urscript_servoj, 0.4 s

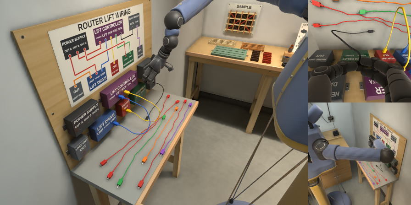R joints 99 46 -116 118 -55 -26 70, 765 -205 218, 43 9 -90, 4 99 12, 6, tips 0 -17 160, 15 10 161, -15 13 162. Torso joints 868. Base. Camera 334 681 768, 33 -74 -58, -91 -40 0
servoj([1.7250, 0.8023, -2.0306, 2.0678, -0.9576, -0.4619, 1.2268])
rq_move(245)
set_thumb([0.000, -0.017, 0.160])
set_index([0.015, 0.010, 0.161])
set_middle([-0.015, 0.013, 0.162])
set_torso([0.868])
set_base([0.000, 0.000, 0.0000])

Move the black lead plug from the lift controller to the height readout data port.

servoj([1.7415, 0.9539, -2.0513, 2.0555, -0.8964, -0.3992, 1.0170])
rq_move(255)
set_thumb([0.000, 0.004, 0.146])
set_index([0.015, -0.008, 0.150])
set_middle([-0.015, -0.007, 0.150])
set_torso([0.867])
set_base([0.000, 0.000, 0.0015])
